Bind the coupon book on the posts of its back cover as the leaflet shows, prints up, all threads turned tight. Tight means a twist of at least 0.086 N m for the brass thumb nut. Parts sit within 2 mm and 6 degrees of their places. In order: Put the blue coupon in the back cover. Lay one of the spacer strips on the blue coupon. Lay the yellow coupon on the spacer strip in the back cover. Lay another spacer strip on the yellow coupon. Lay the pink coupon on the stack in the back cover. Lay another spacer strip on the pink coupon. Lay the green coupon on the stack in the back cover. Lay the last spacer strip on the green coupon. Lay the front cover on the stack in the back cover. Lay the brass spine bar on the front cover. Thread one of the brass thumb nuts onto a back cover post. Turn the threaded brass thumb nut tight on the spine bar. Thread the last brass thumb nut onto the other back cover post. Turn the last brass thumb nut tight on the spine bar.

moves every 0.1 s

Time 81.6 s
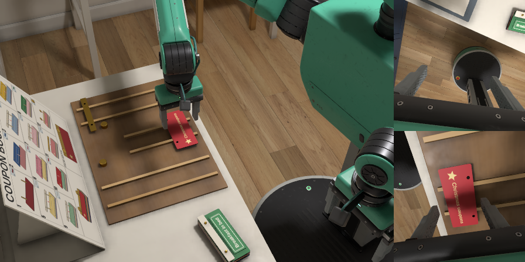C548 R490756482500600500407500464074e482681573 L572711373500600500445500583110e647685326

hold
R500507500
R499515500
R499514500
R500509500
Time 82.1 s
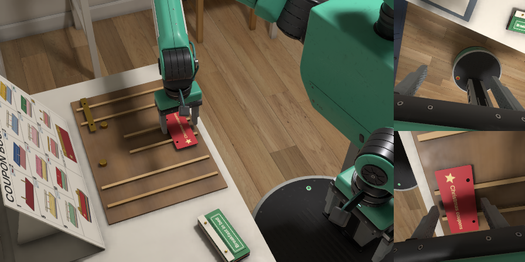C548 R489761482500600500407500464074e481683572 L572711373500600500445500583110e647685326

R501505500
R501503501
hold
hold
R501499500500500500474
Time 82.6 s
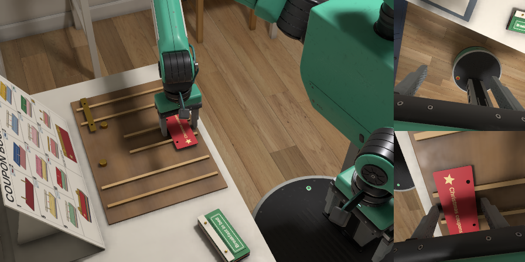C548 R489763482500600500407500464074e481684572 L572711373500600500445500583110e647685326

hold
hold
hold
hold
R500495501
R501489500
